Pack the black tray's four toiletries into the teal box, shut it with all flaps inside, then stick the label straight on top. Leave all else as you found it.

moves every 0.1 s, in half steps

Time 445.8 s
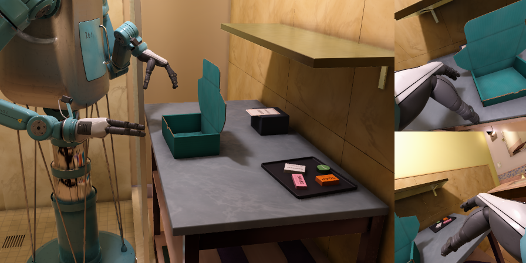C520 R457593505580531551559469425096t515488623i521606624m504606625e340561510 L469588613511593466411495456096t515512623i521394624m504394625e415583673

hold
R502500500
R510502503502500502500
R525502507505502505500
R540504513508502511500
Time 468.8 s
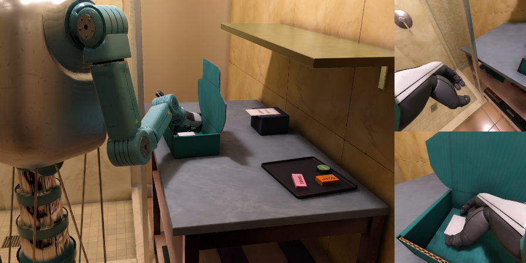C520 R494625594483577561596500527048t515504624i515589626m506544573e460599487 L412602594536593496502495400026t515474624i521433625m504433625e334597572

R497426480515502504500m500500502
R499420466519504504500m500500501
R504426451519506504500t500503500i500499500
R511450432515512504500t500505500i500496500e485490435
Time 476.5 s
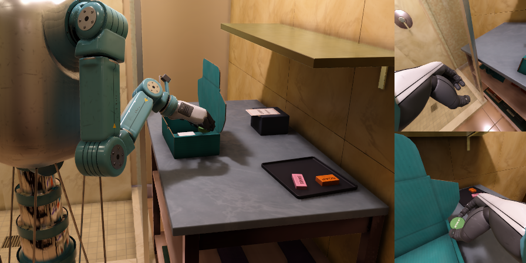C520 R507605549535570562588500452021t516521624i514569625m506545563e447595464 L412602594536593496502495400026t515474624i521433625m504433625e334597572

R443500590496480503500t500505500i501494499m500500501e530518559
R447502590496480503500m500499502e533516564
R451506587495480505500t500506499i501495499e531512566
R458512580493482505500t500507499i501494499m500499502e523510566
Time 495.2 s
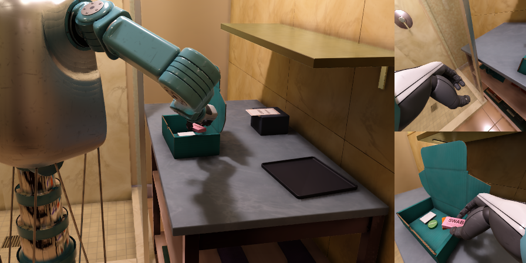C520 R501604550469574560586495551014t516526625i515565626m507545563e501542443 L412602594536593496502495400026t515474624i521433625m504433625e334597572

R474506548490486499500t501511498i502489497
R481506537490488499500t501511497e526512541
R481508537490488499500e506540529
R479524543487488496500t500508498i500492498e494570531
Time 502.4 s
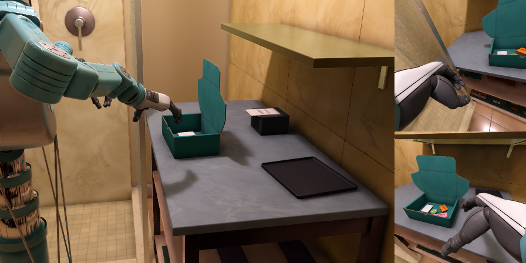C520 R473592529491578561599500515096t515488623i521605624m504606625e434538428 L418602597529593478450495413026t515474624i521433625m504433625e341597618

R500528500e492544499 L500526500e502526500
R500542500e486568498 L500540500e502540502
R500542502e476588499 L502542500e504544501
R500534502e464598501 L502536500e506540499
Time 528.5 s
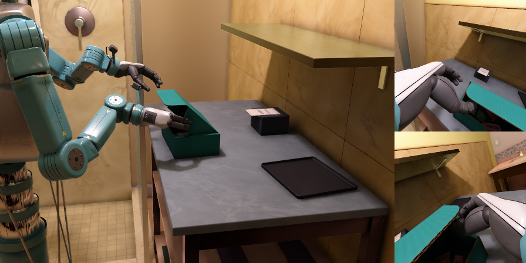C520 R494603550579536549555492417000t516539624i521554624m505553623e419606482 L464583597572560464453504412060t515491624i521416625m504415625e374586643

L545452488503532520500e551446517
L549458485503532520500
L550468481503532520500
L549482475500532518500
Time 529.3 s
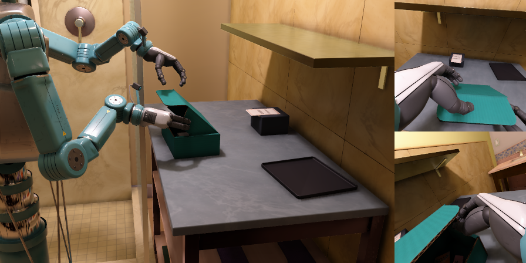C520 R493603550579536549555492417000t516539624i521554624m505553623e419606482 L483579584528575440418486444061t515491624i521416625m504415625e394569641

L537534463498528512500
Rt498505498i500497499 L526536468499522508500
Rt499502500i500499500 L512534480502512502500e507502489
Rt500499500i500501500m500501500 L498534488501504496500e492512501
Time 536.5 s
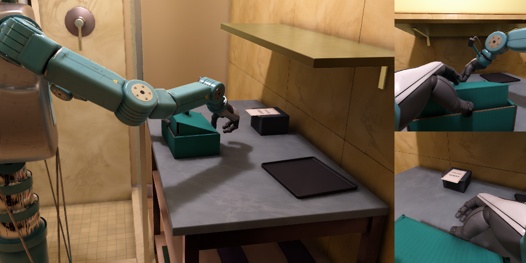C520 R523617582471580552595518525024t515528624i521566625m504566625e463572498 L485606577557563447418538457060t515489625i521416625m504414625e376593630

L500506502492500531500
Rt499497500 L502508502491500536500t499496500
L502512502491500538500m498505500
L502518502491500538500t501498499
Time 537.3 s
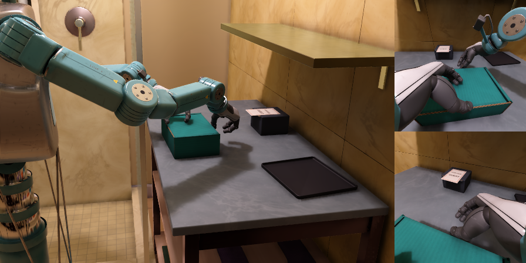C520 R523617582471580552595518525024t515527624i521566625m504566625e463572498 L485609577527575439410496456058t514488624i521416625m505415625e389580635

Lt501503500
hold
hold
R504492501 L496504499m497505500
R508484503 L498492498
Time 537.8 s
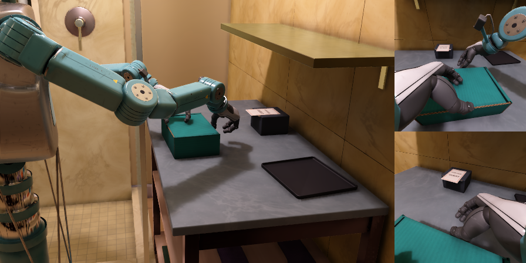C520 R523617582471580552595518525025t515526624i521566625m504566625e463572498 L485608577526575439411495456060t515490624i521416625m504416626e389580635

R514468502t499499501 L500476500501500504500
R513458494500504500500t500502500i500497500m500497500 L506460503504500499500t500497500i500503500m500504500
R495454474502508502500t501506500i500495500m500495500e508488457 L515462510511500494500t500491500i500509500m502507500
R470456454504510503500t501506500i500495500m500495500 L524472517521500489500t500488500i500512500m502511500
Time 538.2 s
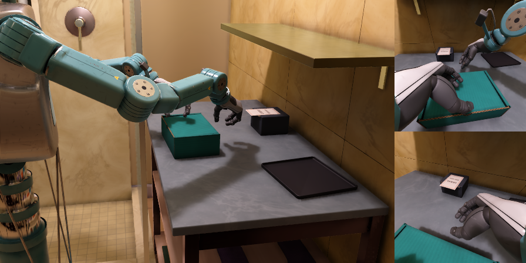C520 R525609580473580553596518522022t515527624i521564625m504564625e465569495 L486602578527577443411497455052t515487624i521420625m503423626e392577636

R451458438505514505500t500505500i500496500 L529484522526498484500t500488500i500512500m501511500
R442458431507516505500t500503499i500497499 L533490524528498484500t500490500i500505500m500506500
R440460431507514505500t501512496i499492497m500495498 L534492526530500484500t500498500i500505500m500503500
R445464437505512505500t500503500i500498500m500499500 L534490526530500482500t500497500i500504500e516484496
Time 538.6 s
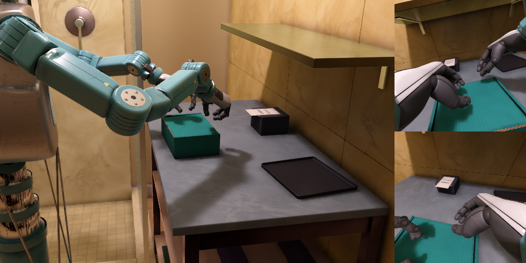C520 R513600567477577559597520512009t515535623i521558624m504560625e461570474 L494600584536584459412517456029t515475624i521430625m504433626e395574635

R459472453505510505500t501507498i500496499m500498499 L534494526528500484500i500502500m500502500
R476482471503506504500t501511497i500493498m500497499 L529494522524498487500t501488497i499507498m500505498
R488492485t499496501i500504501m500502501 L522496515519500489500t500499500i500501500m500501500
R497498494500500502500 L513498510511500492500t499501500m500499500
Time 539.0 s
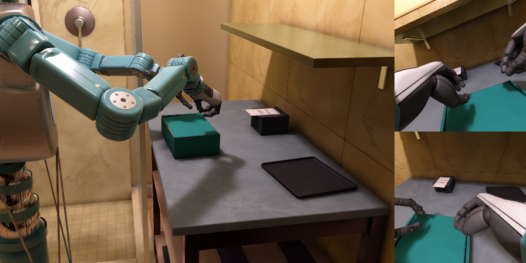C520 R507595559478575562597522508000t516542622i521554624m504557624e459569464 L500598589545586475414533461018t516469623i521436624m504436625e397572633

Rm500503501 L507500505505500495500t499504501
R500500502t500496501
L500500500
hold
L498500502
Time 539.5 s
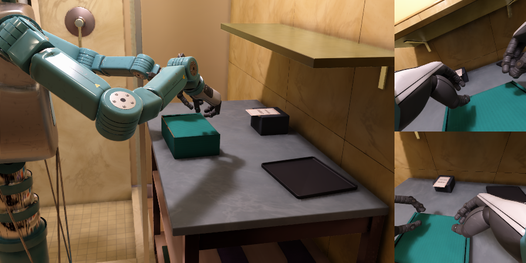C520 R507595559478575562597522508012t515534624i521560625m504560625e459569464 L501598590547585477415536462024t515473624i521434625m504434625e397572633

R499500504 L497500504500498500500 B500499499
R497500510 L495500509 B501498497
R496500515500498500500 L494502513500498500500 B501498495
R494502519500496500500 L490502519500496500500 B501497493
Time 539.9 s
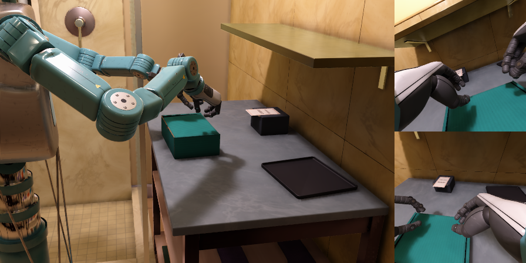C520 R507595560478575562597522508012t515533624i521560625m504560625e459570465 L501598590547585477415536461024t515473624i521434625m504434625e397572634

R489500526500496500500 L485500526500496500500 B501496491
R488500532500496500500 L484498530500496500500 B501496489
R487500536500494500500 L480500533500496500500e482498529 B502495487
R485500542500494500500 L477502539500494500500 B502494485
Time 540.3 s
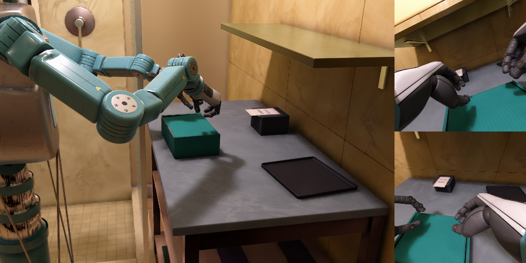C520 R507595560478575562597522508012t515533624i521560625m504560625e459571465 L501598590547585477415536461024t515473624i521434625m504434625e399573635

R484500545500494500500e510502533 L478500543500492502500 B502493483
R482500549500492500500e511500535 L474500546500492502500 B503492482
R481500553500492500500 L470500550500492500500 B503492481
R479502557500492500500 L471502554500492500500 B503492480
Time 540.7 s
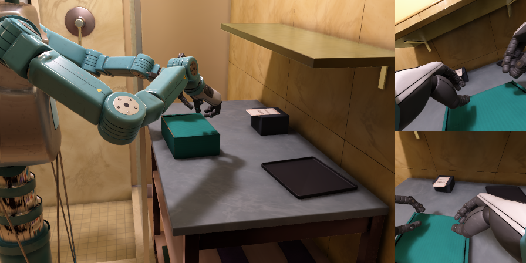C520 R507595559478575562597523508012t515533624i521560625m504560625e460572464 L501598590547585477415536461024t515473624i521434625m504434625e401573638

R478500559500492500500 L469500557500492500500 B503492479
R478500561500490500500 L467498557500490500500 B503491478
R478500563500490500500 L465500559500490500500e461496539 B503491477
R476500562500490500500 L466500561500490500500e459492542 B503491477
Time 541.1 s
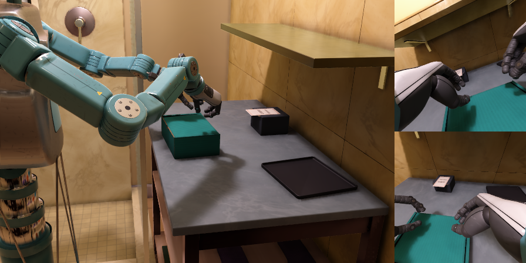C520 R507595559478575562597523508012t515533624i521560625m504560625e460573465 L501598590547585477415536461024t515473624i521434625m504434625e403574640

R476500564500490500500 L466502561500492500500e459494540 B503490477
R476500564502492500500 L466500561500492500500e457494538 B503490477
R476500564502492500500 L465500559500490500500e456494536 B503491478
R476498564500490500500 L465500559500490500500 B503491478
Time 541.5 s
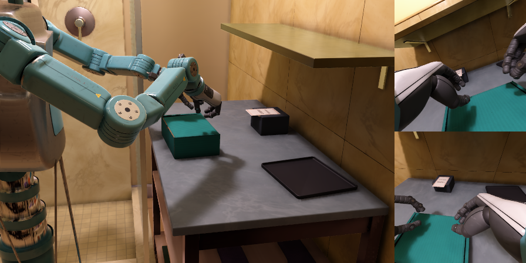C520 R507595559478575563597523507012t515533624i521560625m504560625e460573465 L501598590547585477415536461024t515473624i521434625m504434625e404572642

R478500561500490500500 L467502559500490500500 B503491478
R479500557500492500500 L471500554500492502500 B503491479
R481500553500492500500 L470500550500492502500 B503492480
R481500551500492500500 L472500550500492500500 B502493481
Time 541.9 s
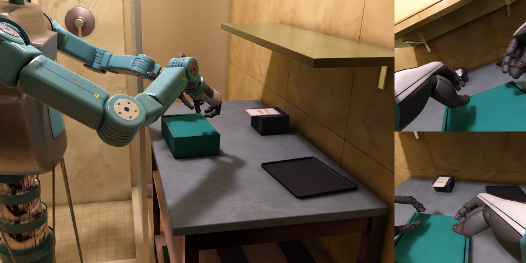C520 R507595559478575562597523508012t515533624i521560625m504560625e459573465 L502598589546585477415536462024t515473624i521434625m504434625e406570643

R482500549500494498500 L474502548500492500500 B502493483
R484500545500494498500e504492532 L475500542500494500500e469482526 B502493484
R485500540500494500500 L479500537500494500500 B502494486
R488500534500494500500 L482500533500496500500 B502495488
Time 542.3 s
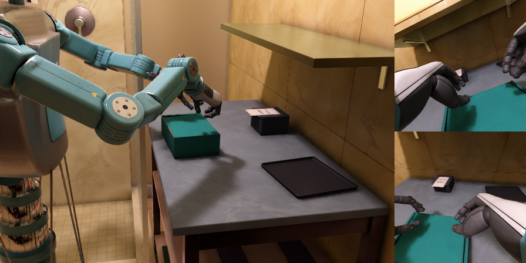C520 R507595559478575562597522507012t515533624i521560625m504560625e458572465 L501598589547585477415536462024t515473624i521434625m504434625e406567644

R488500532500496500500 L484500530500496500500 B502496489
R491500525500498500500 L487500522500496500500 B501497491
R494500517500498500500 L490500515 B501497493
R496500513 L494500513500498500500 B501498496
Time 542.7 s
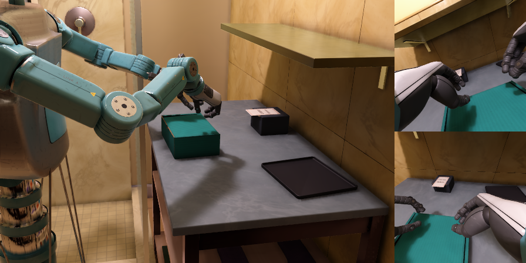C520 R507595559478575562597522507012t515533624i521560625m504560625e458571465 L501598589547585477415536462024t515473624i521434625m504434625e407566644

L497500508 B500499498
R499500504
hold
hold
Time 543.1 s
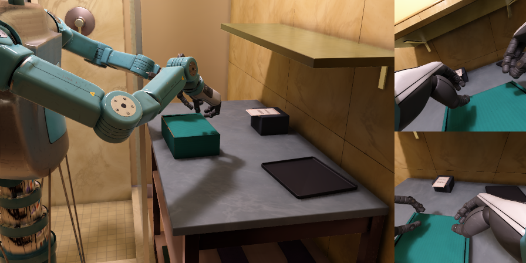C520 R507595559478575562597522507012t515533624i521560625m504560625e457571465 L501598589547585477415536462024t515473624i521434625m504434625e406565644

hold
L511504507504500497500t500503500i500497500m500497500
L526508515509500495500
L550518526515500490500
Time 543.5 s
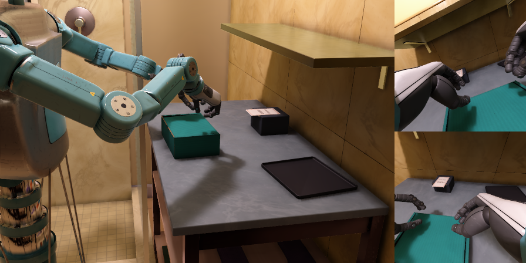C520 R507595559478575562597522507012t515533624i521560625m504560625e457571465 L504599591548585479416539463028t515475624i521432625m504432625e407566643

L571524535520500487500
L582530542526498484500
L587530545528498484500e538522467
L587532547528498482500e541520462
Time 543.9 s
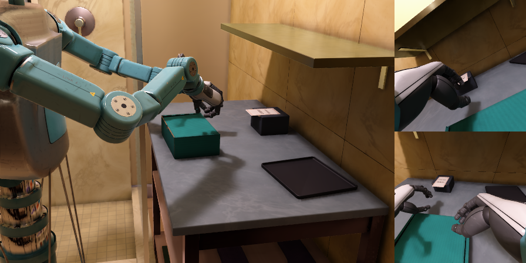C520 R507596559478575562597522507012t515533624i521560625m504560625e457571465 L521605600557582494421553470030t515476624i521431625m504431625e414571637

L587530549528498482500
L585530545528498482500
L578528542526500484500
L559522531519500489500
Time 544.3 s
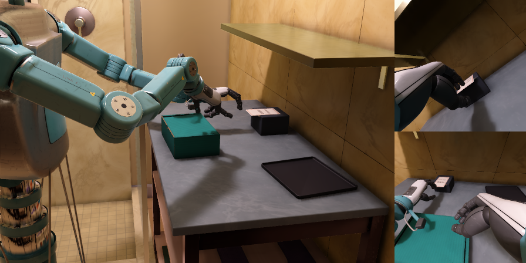C520 R507595559478575562597522507012t515533624i521560625m504560625e457571465 L539611610567574510428567482030t515476624i521431625m504431625e423576626

L537514519511498492500
L517506510505498495500
hold
hold
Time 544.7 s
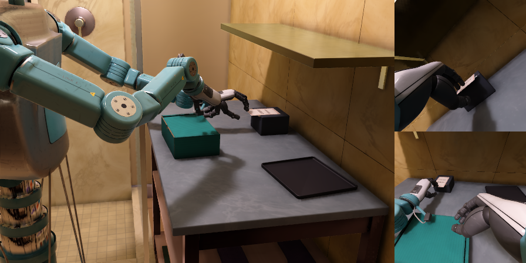C520 R507595559478575562597522507012t515533624i521560625m504560625e457571465 L544613613569571514431571485030t515476624i521431625m504431625e426578621

hold
L504498499t500499500i500501500
L508500501t501493499i500505499m500502499
L517500504t500498500i500502500m500502500
L525500505t500497500i500502500
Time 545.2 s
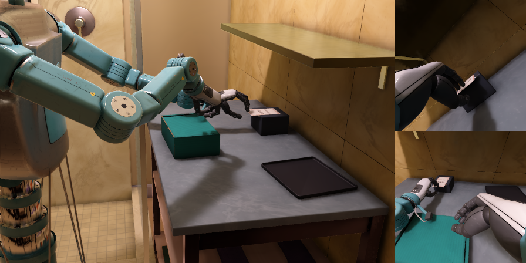C520 R507595559478575562597522507012t515533624i521560625m504560625e457571465 L546613613569571514431571485024t515472624i521434625m504433625e428578619

L531498506t501490498i500506499m500504500
L533500506t500498500i500504500m500504500
L527500506t500499501i500503500m500504500
L517500504t499501502i500502501m500504501
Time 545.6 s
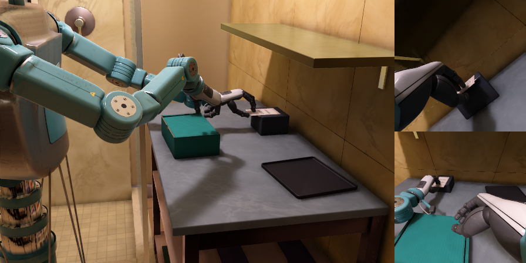C520 R507595559478575562597522507012t515533624i521560625m504560625e457571465 L553613614569571514431571485016t516468624i521438625m504437625e434576613

Lt499498500i500503500m500504500
L502500500t500499500i500501500m500501500
Lt501488497i499507498m501504499
Lt500499500i500502500m500502500
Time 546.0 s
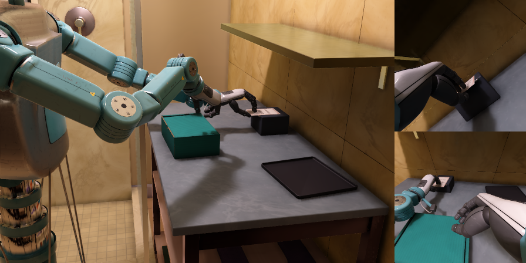C520 R507595559478575562597522507012t515533624i521560625m504560625e457571465 L554613614569571514431571485009t515465624i521442625m504440625e435576612

Lt500498501m500502500
Lt500498499i500502499m500502499
Lt501486495i499508497m500504498
Lt503478490i499514494m500508496
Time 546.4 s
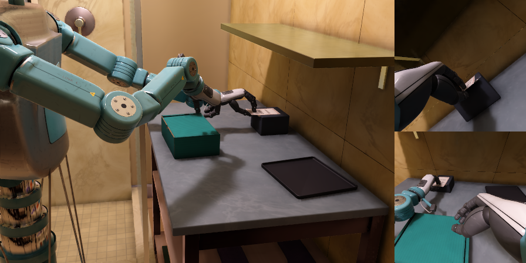C520 R507595559478575562597522507012t515533624i521560625m504560625e457571465 L554612614569571515431571485005t515461623i521443624m504441625e435576612

Li499514494m501509496
Lt502486494i499515493m501510495
hold
Li500515494
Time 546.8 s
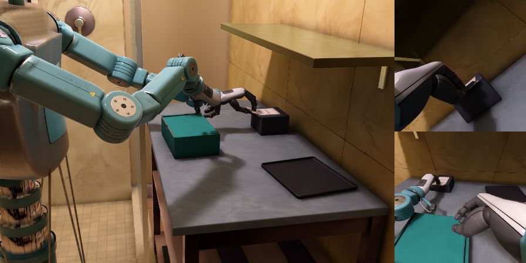C520 R507595559478575562597522507012t515533624i521560625m504560625e457571465 L554612614570570515431571485000t515457621i520444624m504442624e435576612

Lm500509496
hold
L498504502500500500500
L500498502
L500484502501500496500
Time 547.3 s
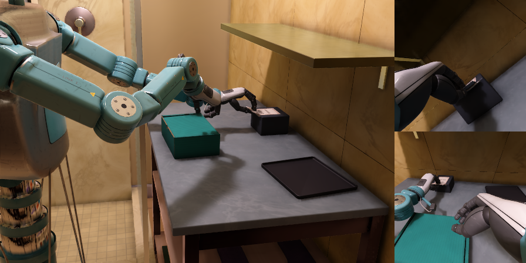C520 R507596559478575562597522507012t515533624i521560625m504560625e457571465 L554611615570570515432572486000t516457621i521445624m504444624e435576612

L502466502503500490500e496492515
L502450502502500488500t502486494i499515493m500507497
L504444501504500485500
L506444501504500483500
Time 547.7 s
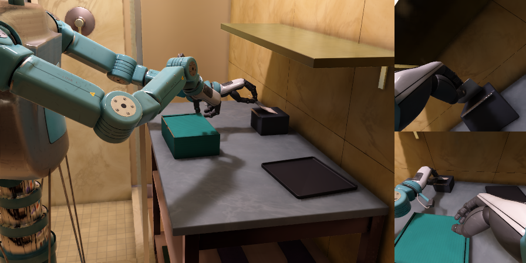C520 R507595559478575562597522507012t515533624i521560625m504560625e457571465 L555600615577562516439579487000t515455621i520446624m504445624e434574615

L508444501504500483500i500515493
L506444501502500486500t502487495
L506446501502500486500
L504458501502500488500
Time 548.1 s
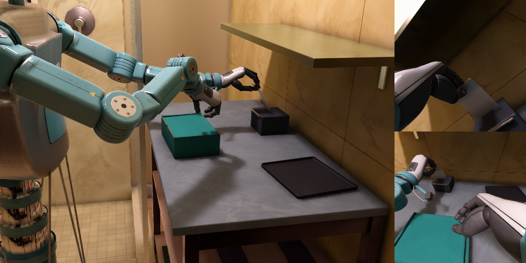C520 R507595559478575562597522507012t515533624i521560625m504560625e457571465 L557588615583553517448585489000t516456621i522446624m504445624e434573616

L504472499503500492500
L502484500501500496500
hold
L500498502500500498500
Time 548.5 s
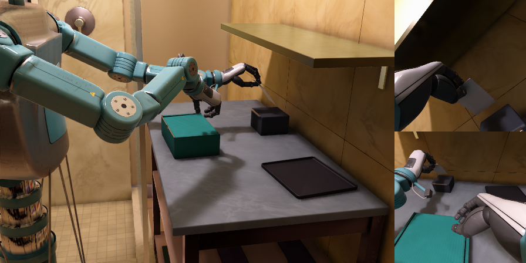C520 R507595559478575562597522507012t515533624i521560625m504560625e457571465 L557585615585550518451587490000t516456621i522446624m504445624e434572616

hold
hold
hold
L489502491t501490496i498512495m501506497
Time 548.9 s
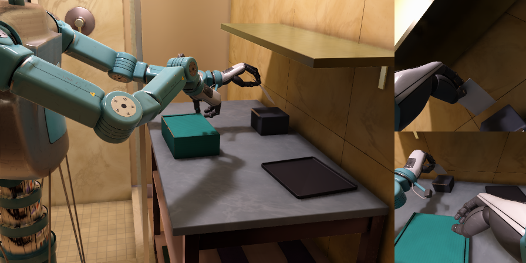C520 R507595559478575562597522507012t515533624i521560625m504560625e457571465 L557585615585550518451587490000t516456621i522446624m504445624e434572616

L474502483t500493498i498510496
L454502474t500495499m501505498e464514533
L436502462500498500500t500495499m500504498e455516538
L425502453t500496498i499509496
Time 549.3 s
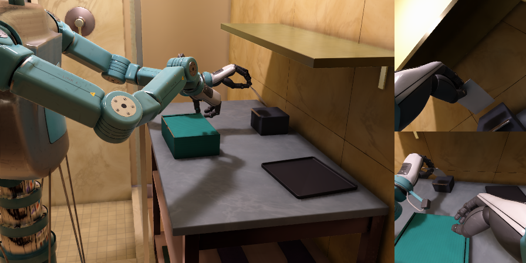C520 R507595559478575562597522507012t515533624i521560625m504560625e457571465 L546586609585550519451587489000t516457622i521446624m504445624e427576622

L421504452500498500500t500496498m500503498
L421502452500498500500i499508496
L421504452500498500500t500497499i499507497e458516520
L421502452500496500500e464514515
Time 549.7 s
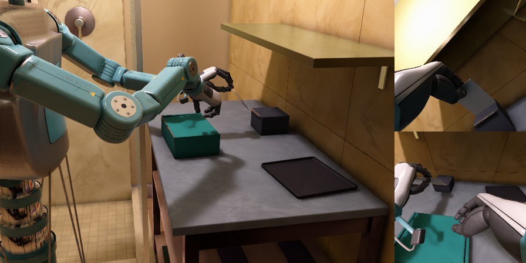C520 R507595559478575562597522507012t515533624i521560625m504560625e457571465 L529586599584550520451587488000t515457622i521447624m504445624e417580628

L421502452e465516509
L421502452500498500500e466518504
L421504452500498500500e468518500
L421504452500498500500e471520496
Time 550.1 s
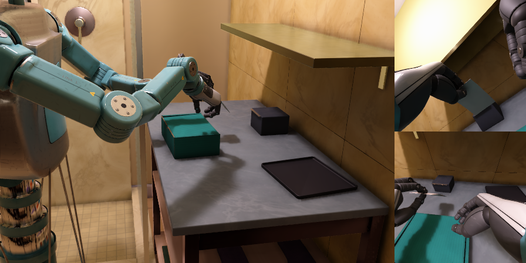C520 R507595559478575562597522507012t515533624i521560625m504560625e457571465 L511587589584550521451586487000t515457622i521447624m504446624e410583629

L423502452e473522494
L425502453500496500500e476524489
L430502457e480524485
L447500467
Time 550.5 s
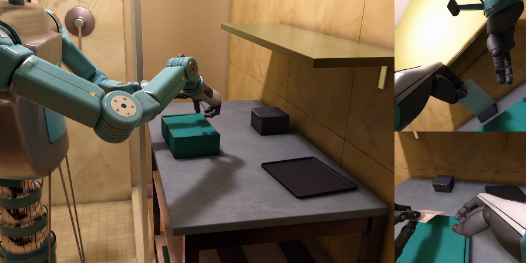C520 R507595559478575562597522507012t515533624i521560625m504560625e457571465 L495587579583550523451586486000t515457622i521447624m504446624e404588627

L467502478
L485502490
hold
hold
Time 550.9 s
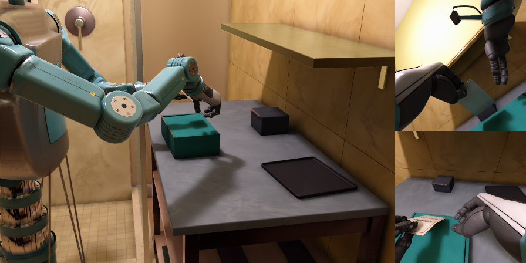C520 R507595559478575562597522507012t515533624i521560625m504560625e457571465 L492587577583550523452586486000t515457622i521447624m504446624e402590626

hold
hold
L502504500
L504508499500498500500
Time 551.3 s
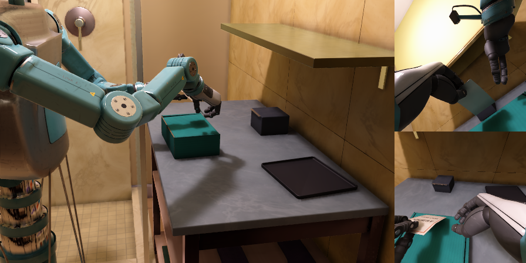C520 R507595559478575562597522507012t515533624i521560625m504560625e457571465 L493588577583550523452586486000t515457622i521447624m504446624e402590626

L504512499
L502514498
L502516498
L502520500
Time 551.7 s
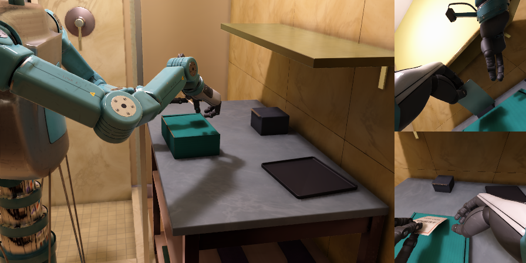C520 R507595559478575562597522507012t515533624i521560625m504560625e457571465 L493591577583550524452586486000t515457622i521447624m504446624e402591625

R500500502 L498524500
R499502508 L492524497
R498504518 L485524496
R498506533 L481522496
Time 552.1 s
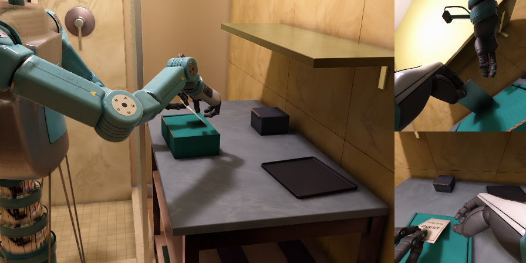C520 R507596562478575562597522507012t515533624i521560625m504560625e457571467 L491596576583550524452586486000t515457622i521447624m504446624e400593624

R498510547 L481522496
R493516551 L483522496e494504497
R489520552e497490541 L483526494e494504497
R486522548e501482534 L485524496e492504497
